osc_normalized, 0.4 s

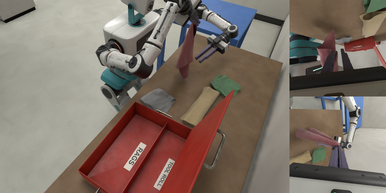R 376 95 395, 12 72 -68, 22 65 73, 2. L 418 158 144, -35 -83 -43, 92 -39 0, 24. Base. Camera 704 -803 904, -38 53 -76, 81 59 1

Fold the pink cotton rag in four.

[0.000, 0.000, 0.000, 0.000, 0.000, 0.000, 1.00, -0.004, -0.013, -0.003, 0.000, 0.000, 0.000, 0.63, 0.000, 0.000, 0.000]
